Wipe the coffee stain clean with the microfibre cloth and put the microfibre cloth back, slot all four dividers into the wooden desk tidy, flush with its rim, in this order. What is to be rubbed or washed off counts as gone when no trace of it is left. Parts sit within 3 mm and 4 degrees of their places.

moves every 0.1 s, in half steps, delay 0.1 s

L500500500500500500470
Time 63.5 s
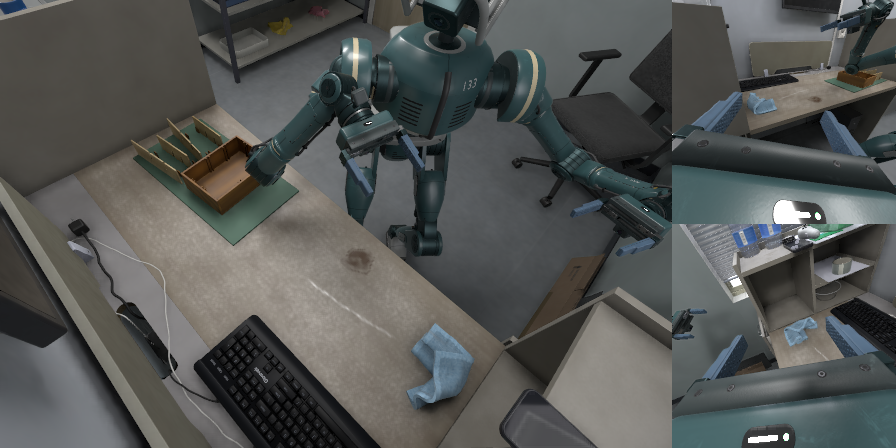C556 R537621355552530420416504447110e465666402 L649646347406508467469522593110e688678430

L490502497502498499500
L471504492505494496500
L446508485510488493500
L424512479514484489500
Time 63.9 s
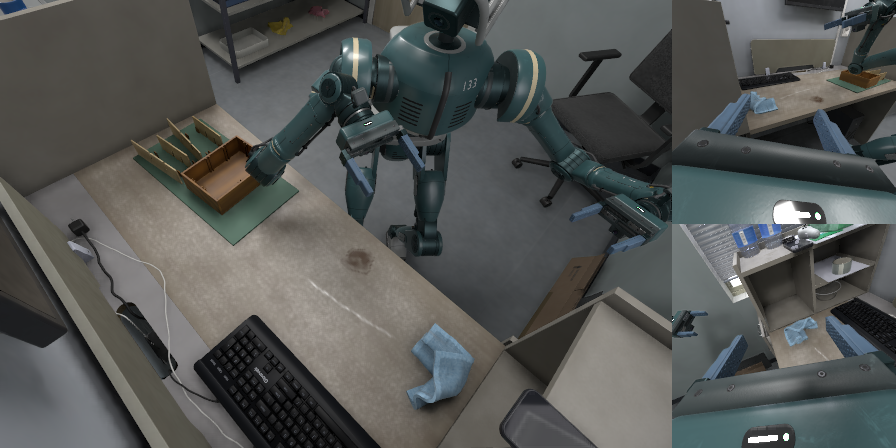C556 R537621355552530420416504447110e465666402 L645647346407510465467520592084e688678430

L412514473518480487500
L406514471518478487500
L405516466519476488500
L406516461520476487500e495480449
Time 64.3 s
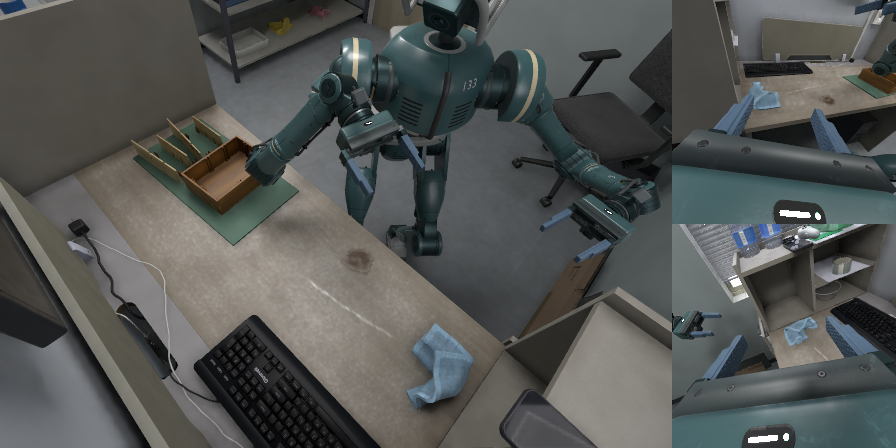C556 R537621355552530420416504447110e465666402 L626650340414523454456512589080e689676429

L408518457521476484500e480482430
L410518453521476484500
L415520446519476486500
L417520439519476486500
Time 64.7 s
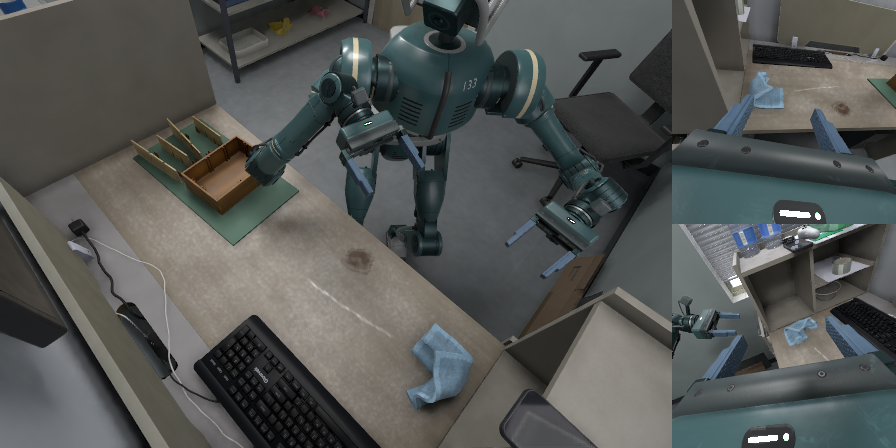C556 R537621355552530420416503447110e465666402 L607654331426539445442505581080e685672415

L423522433521474484500
L427522429522474483500
L432524426521474484500
L437524422521474484500
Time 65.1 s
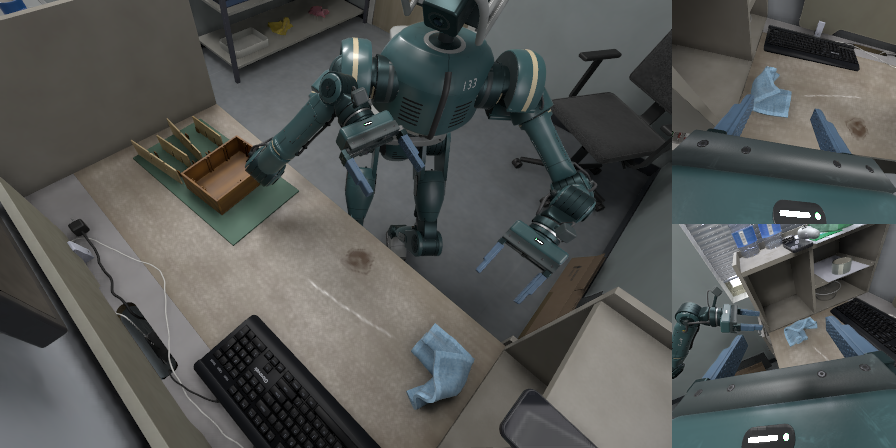C556 R537621355552530420416503447110e465666402 L591659317442555440429500570080e670670396

L442526419521474484500
L447524415521476484500
L449530415519478486500
L453538417518478487500
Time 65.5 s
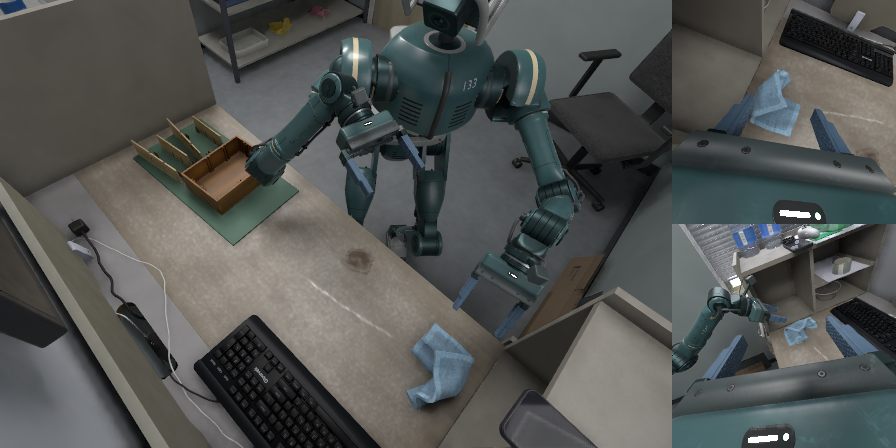C556 R537621355552530420416503447110e465666402 L579664300458569441418499557080e650662382

L461554427514482489500
L469566441511486492500
L479564458506492495500
L488552477
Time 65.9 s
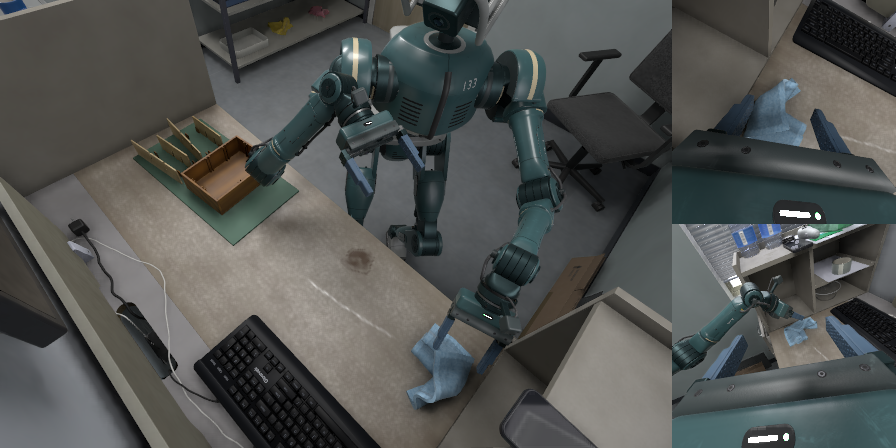C556 R537621355552530420416503447110e465666402 L571676286470577444412500547080e631653376

L496532488
hold
hold
L501504502
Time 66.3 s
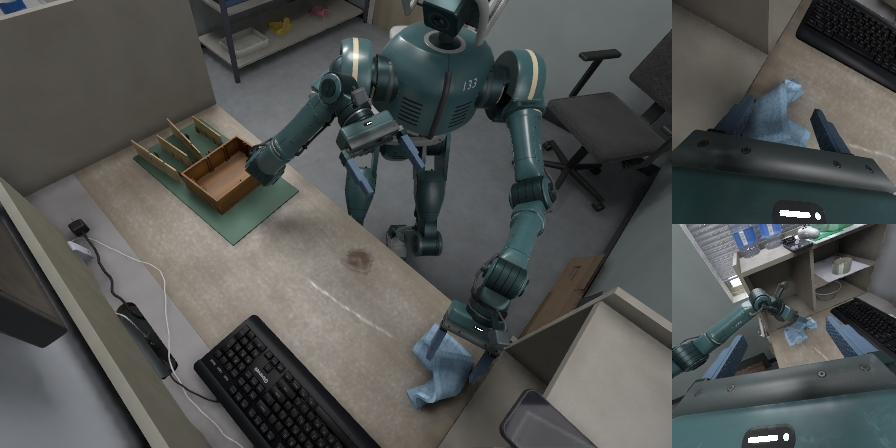C556 R537621355552530420416504447110e465666402 L570681284470578444412500547080e627653376

L501518502
L502536503500498500500
L504556502
L504566502
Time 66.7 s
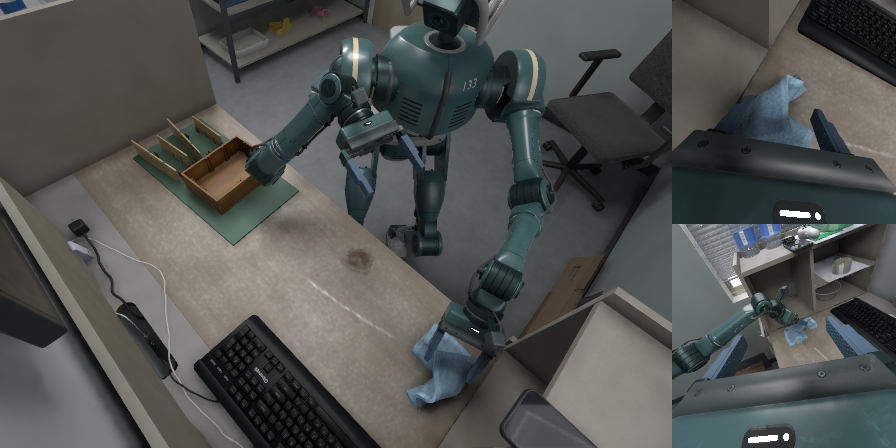C556 R537621355552530420416504446110e465666402 L571686284471578444411500546080e627655376

L501560502
L501546502
L500532500
L500524500500500500460
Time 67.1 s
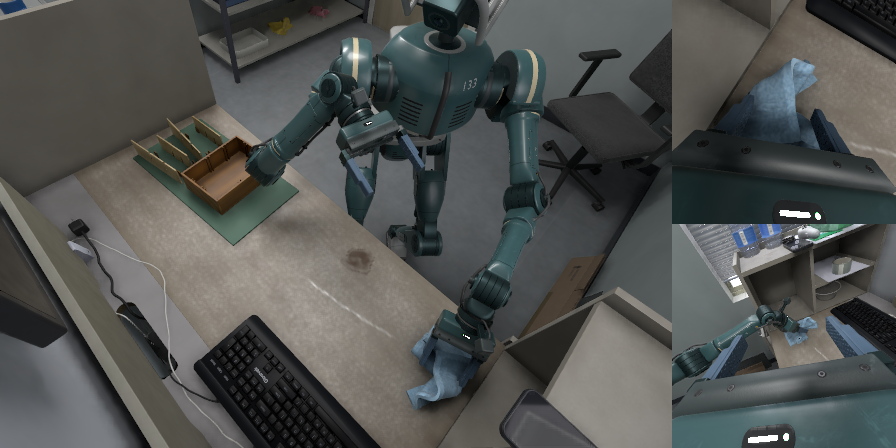C556 R537621355552530420416504447110e465666402 L571698285471578444411500546080e627660378

L500516500500500500490
L500512500500500500490
L500508500500500500490
L500504500502500499490
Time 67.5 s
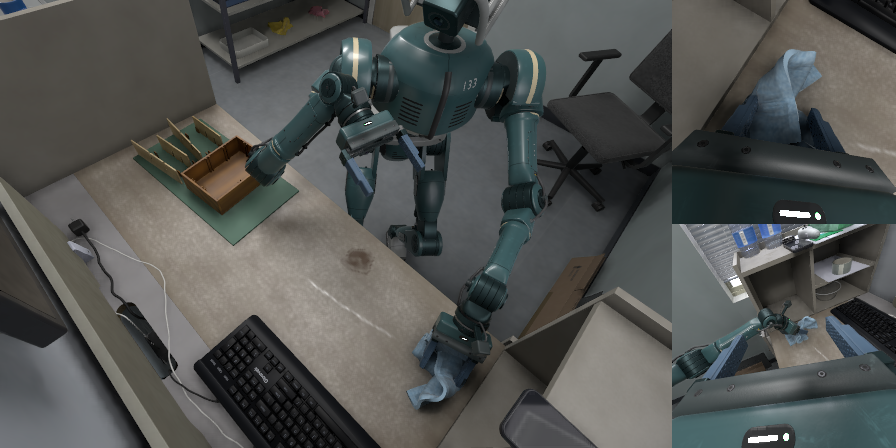C556 R537621355552530420416504447110e465666402 L571701284471577444411500546066e627662379

L500504500502500499490
L498504501500500500490
L498502501501500502490
L500502500501500502490
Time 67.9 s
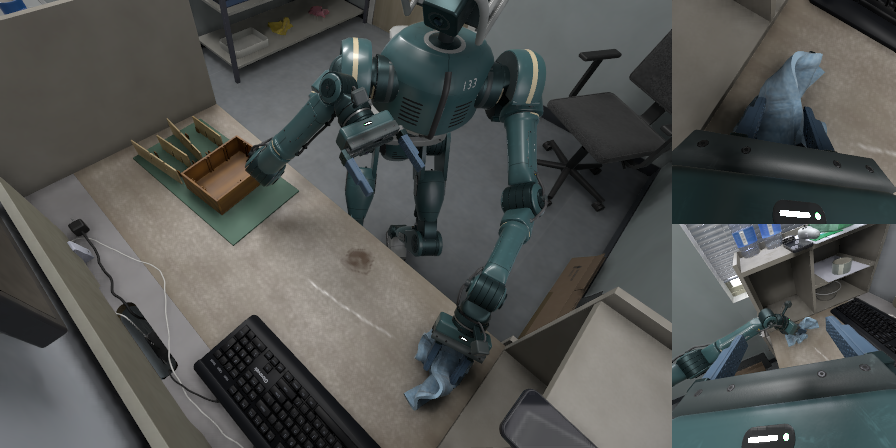C556 R537621355552530420416504446110e465666402 L571701285471577443411501546048e627662379

L500504500501500502490e494506502
L500504500500500500490
L498504501502500499490
L498504501502500499490
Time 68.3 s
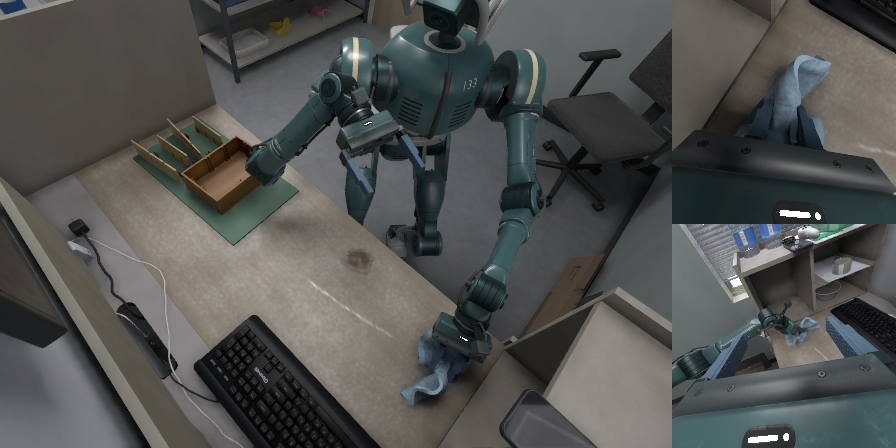C556 R537621355552530420416504446110e465666402 L571701284471577443411500546029e626662379

L498502501501500502490
L500504500501500502490
L500504500501500502490
L500504500502500499491
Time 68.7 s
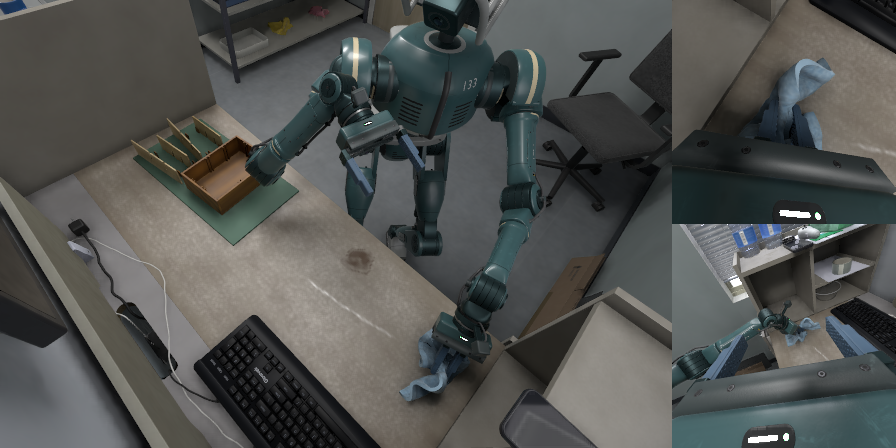C556 R537621355552530420416504446110e465666402 L571701284471577444411500546017e626662379

L500498500502500499492
L500480503502500499493
L498454504500500500492
L491424512500502500493
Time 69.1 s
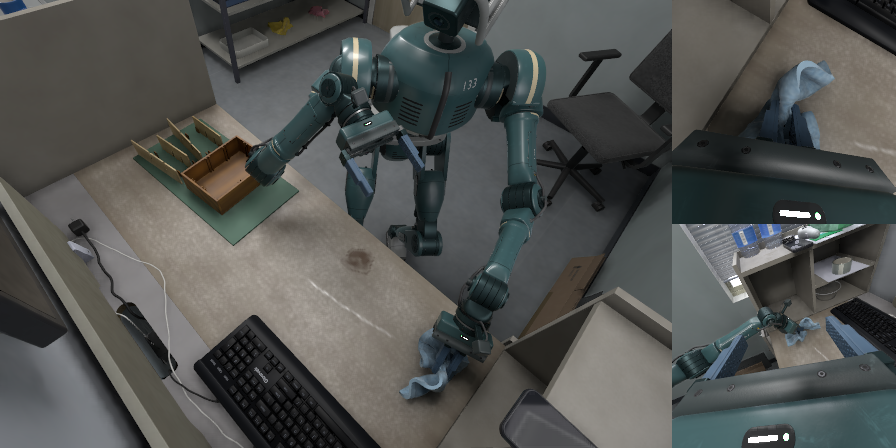C556 R537621355552530420416504447110e465666402 L571698285471578444411500546014e626662379

L480414527500506500500
L459434553502514499500
L442464576502520499500
L431488589502524499500
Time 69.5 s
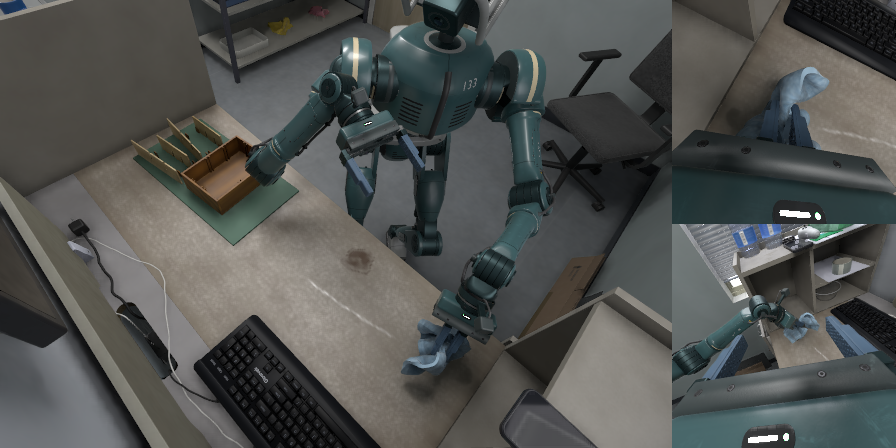C556 R537621355552530420416504446110e465666402 L565683293468578447415500552014e629658377

L431498591502524499500
L431504594502526499500e491528512
L431504594502526499500e483526510
L429504593502526499500
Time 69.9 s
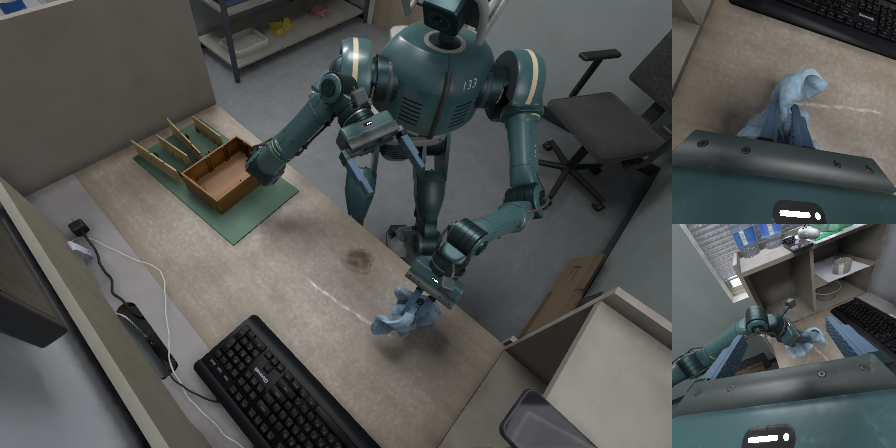C556 R537621355552530420416504446110e465666402 L550683312460579453425500566014e629663379

L429504593502526499500
L431512591503526498500
L438528584503522498500
L452554563502516499500
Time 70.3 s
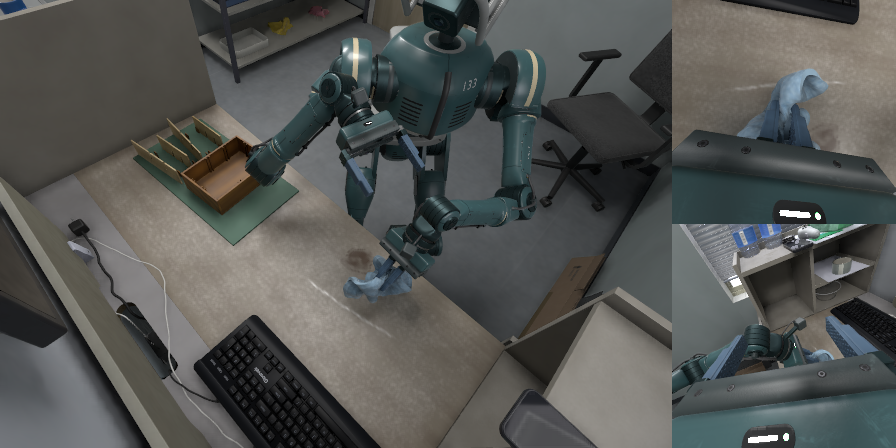C556 R537621355552530420416504447110e465666402 L536684331453580462437500578014e625667381

L471570539500512500500
L486564518
L496548505
L500534500
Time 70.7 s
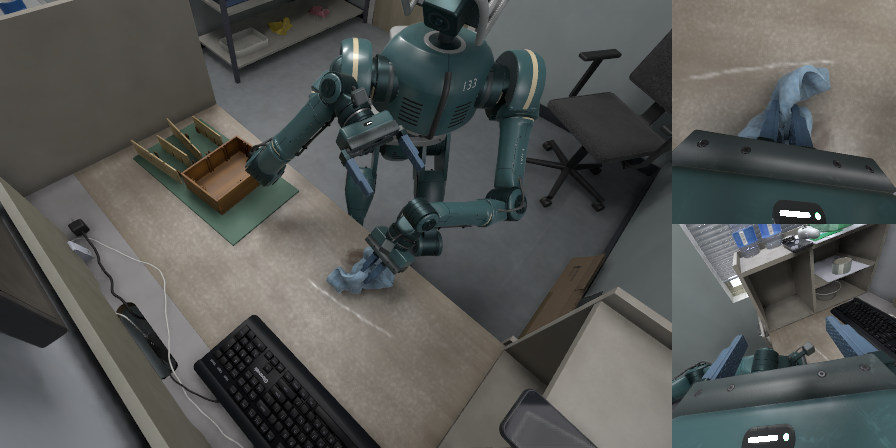C556 R537621355552530420416504446110e465666402 L530697338451580465442500582014e623673385

L502526499
L502514499500502500500
hold
hold
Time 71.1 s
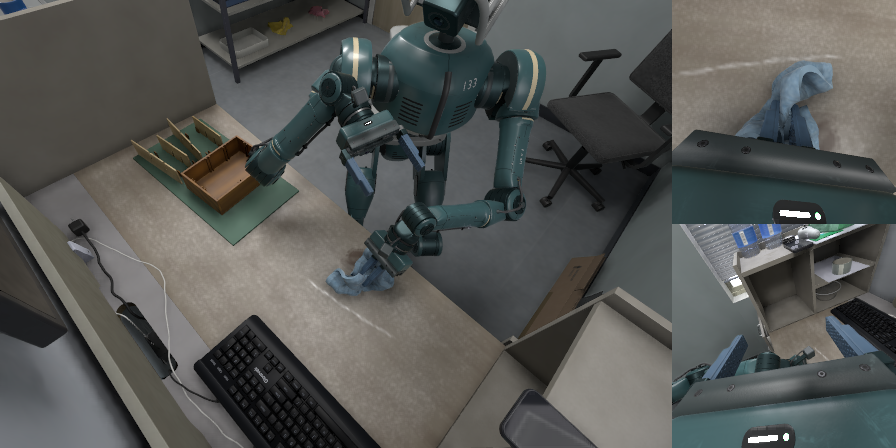C556 R537621355552530420416503446110e465666402 L530700338450579465443500582014e624675386

L483510518
L464510539e470512513
L444508559
L434508569
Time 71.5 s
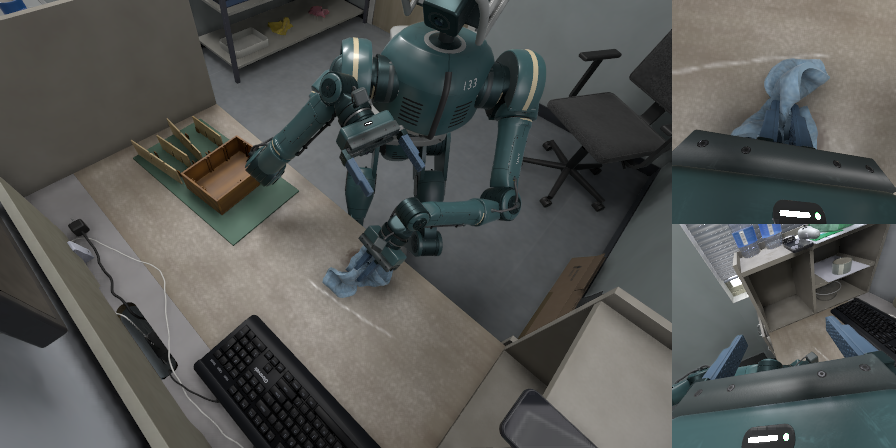C556 R537621355552530420416504446110e465666402 L525700343450579465443501582014e621676387

L432508576e457488499
L444508579e470472487
L489508576e506486488
L535508564
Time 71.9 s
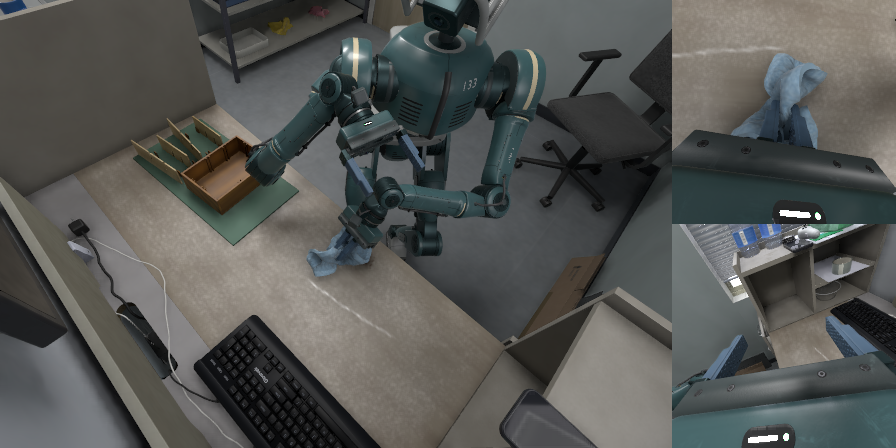C556 R537621355552530420416504447110e465666402 L513700358451579464443501582014e613674388

L566508518
L576508471
L577508440
L573508428
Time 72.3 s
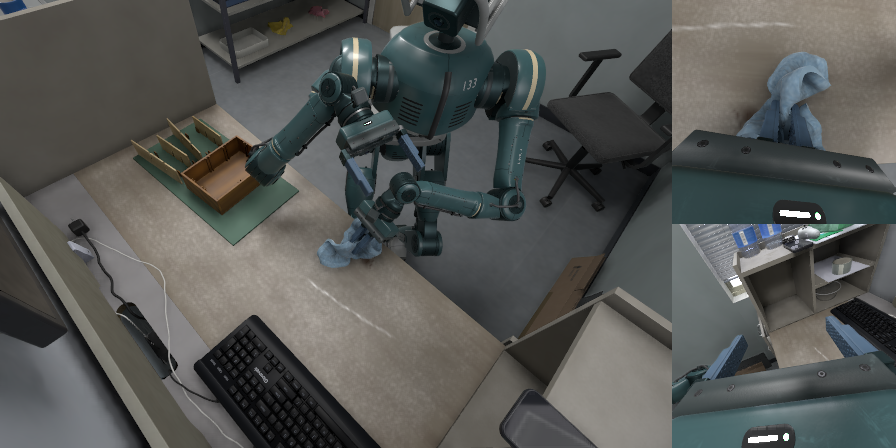C556 R537621355552530420416504446110e465666402 L526700360450579465443500582014e623676387

L553508421
L525508424
L483506460
L445506506
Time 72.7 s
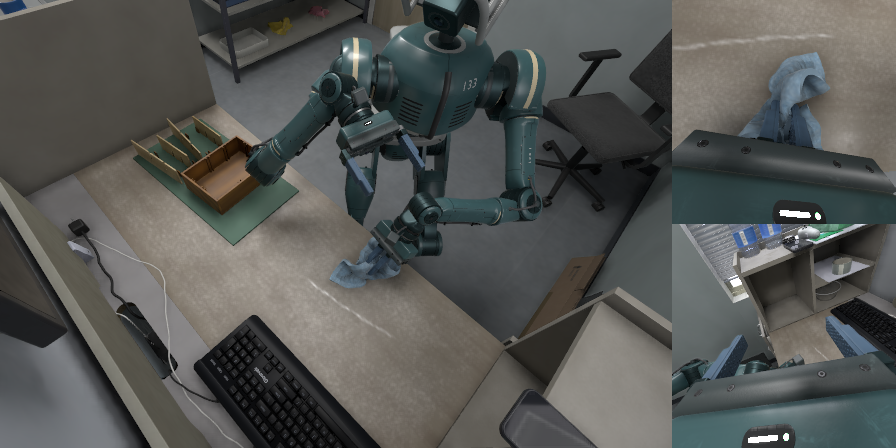C556 R537621355552530420416503447110e465666402 L534700345450579465443500582014e632673385

L425508543
L426506565
L435506576
L449508573
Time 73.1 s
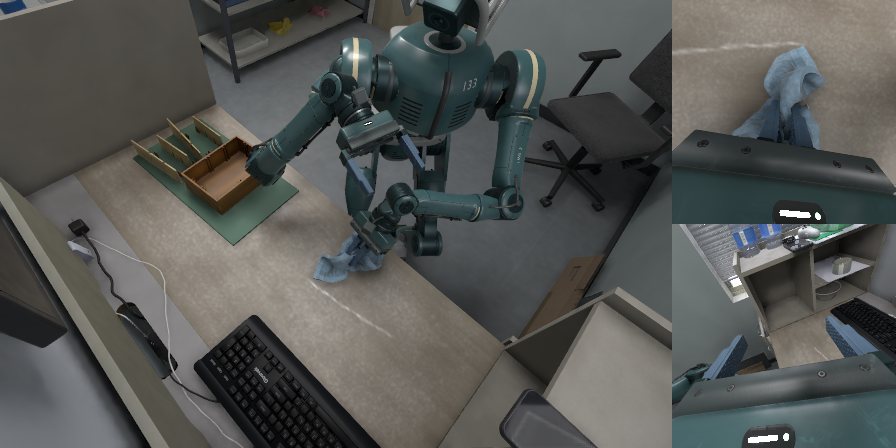C556 R537621355552530420416503447110e465666402 L520700354451579465443501582014e620673385

L496506535
L546508491
L573508453
L575508434
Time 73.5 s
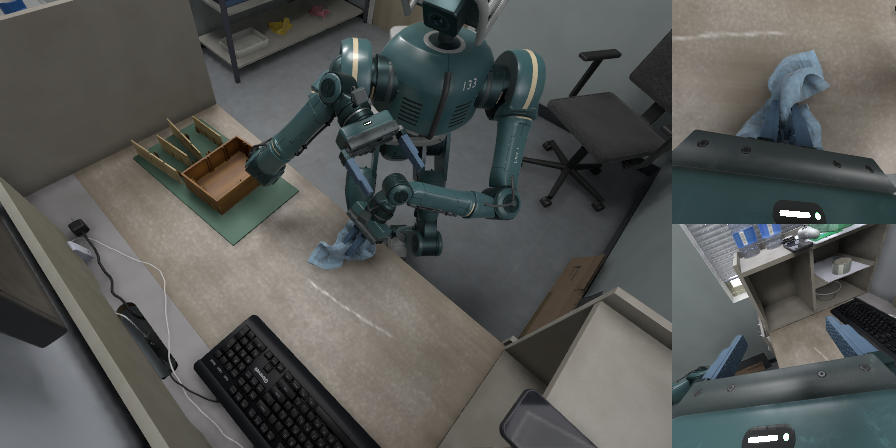C556 R537621355552530420416503446110e465666402 L523700357450579465443500582014e623674386

L574504425
L571496425
L558464434
L541428442502498499500
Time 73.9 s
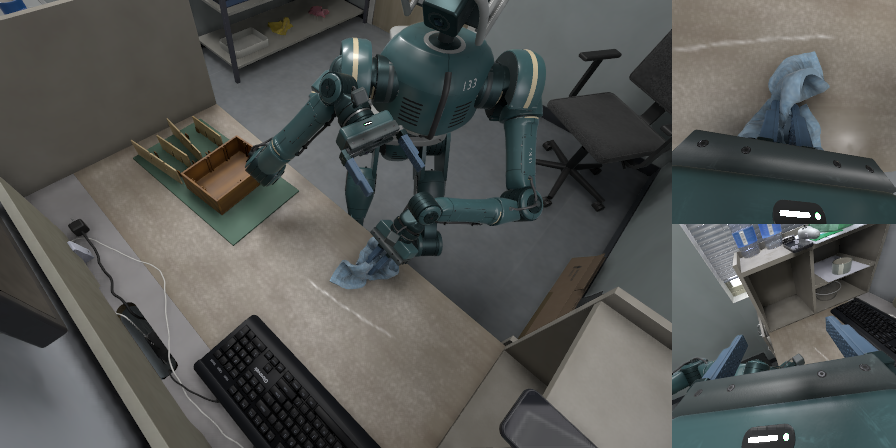C556 R537621355552530420416504446110e465666402 L536699344451580466443500582014e632672384

L538420434500494500500
L544438422500488500500
L552466409498480501500
L556486401498476501500
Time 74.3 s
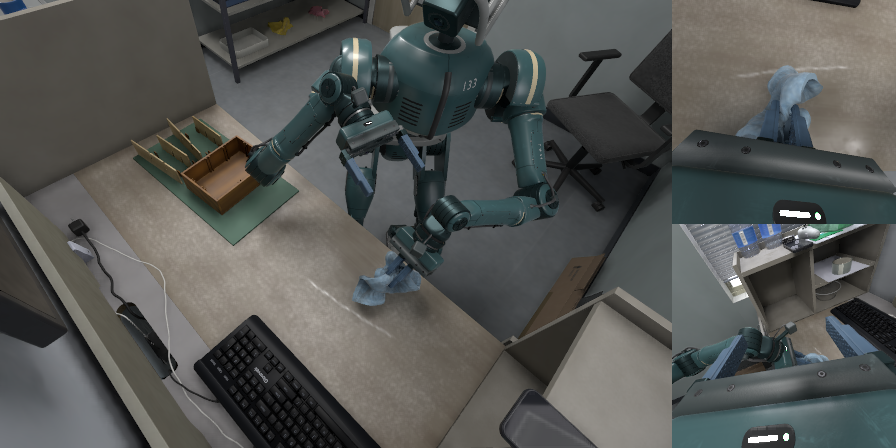C556 R537621355552530420416504447110e465666402 L545685330453580463438500578014e636663380

L558496397497472502500
L559498399497470502500
L559498399496470501500
L559500399497472500500
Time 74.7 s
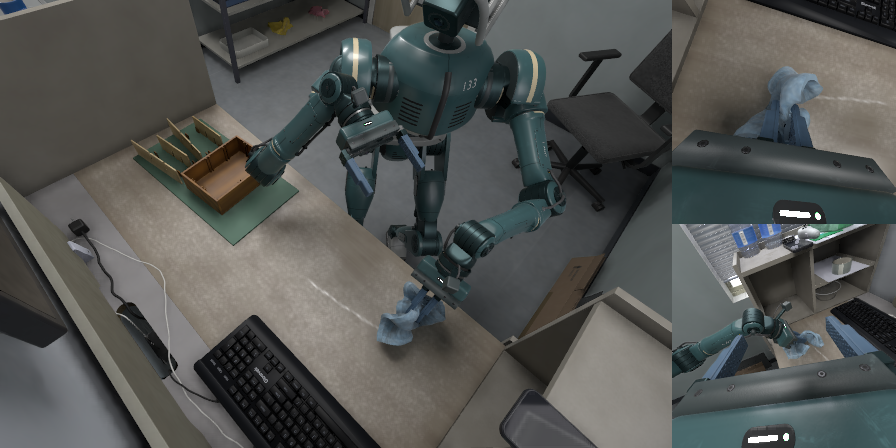C556 R537621355552530420416504447110e465666402 L557684308460579453424500565014e637659378

L557506403498472501500
L552516409498474501500
L539540431498480501500
L525558456498486501500
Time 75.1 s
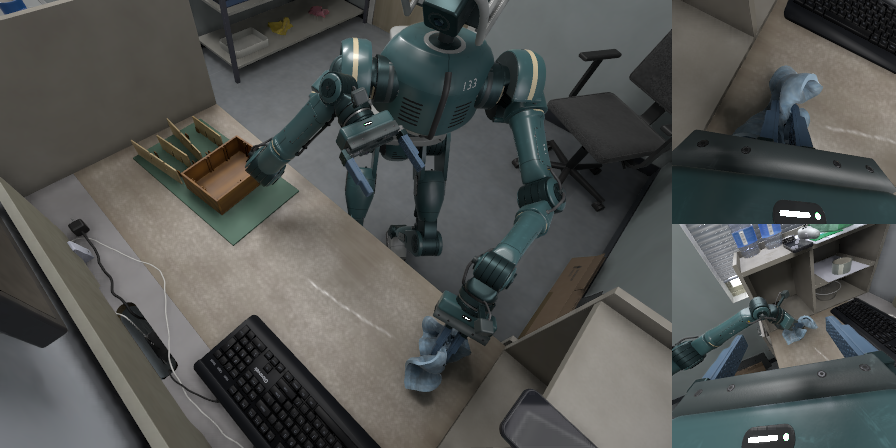C556 R537621355552530420416504447110e465666402 L569687289469578446413500550014e633655376

L511564482
L502554493
L499532498
hold
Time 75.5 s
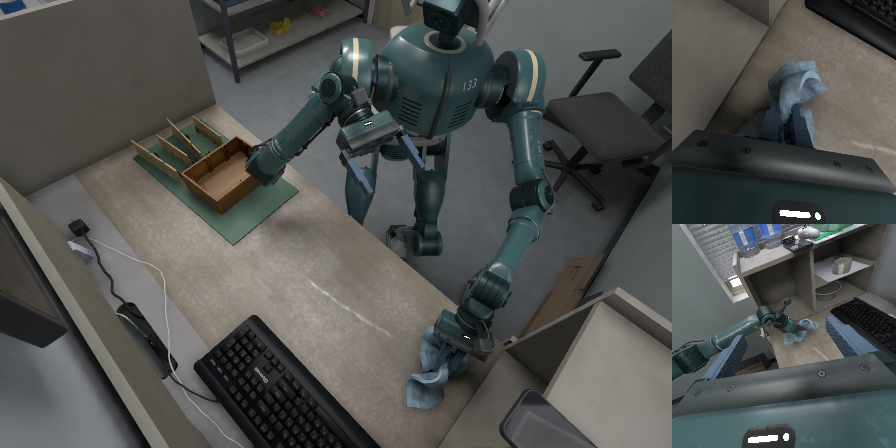C556 R537621355552530420416504447110e465666402 L571699285470578445412500547014e630657377

hold
L501502502500498500500
hold
L500500500500498500540
L500496500500498500540
